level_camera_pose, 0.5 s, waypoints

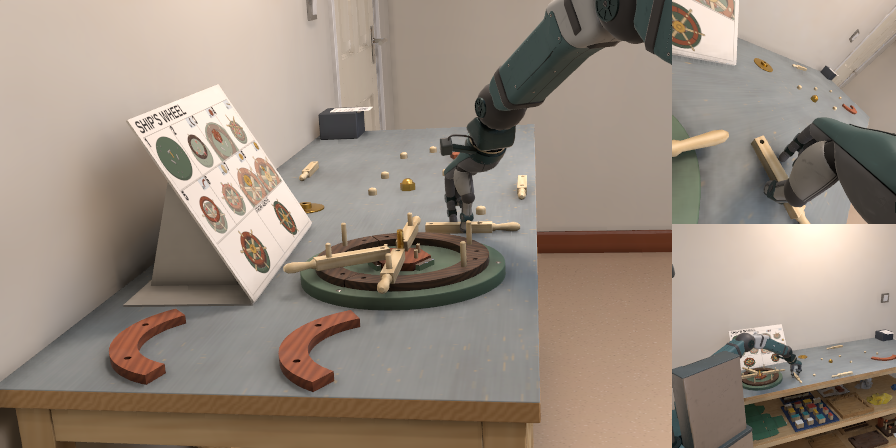R 180 398 1489, -8 100 -3, -24 0 97, 20, tips 15 23 124, 15 72 126, 6 43 74. Base. Camera 417, -2 25 97, 100 7 0
R545599622492600497476500597020t500500500i500500500m500500500 B500500500

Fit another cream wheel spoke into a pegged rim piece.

R545600622492600497476500597012t500505500i500493499
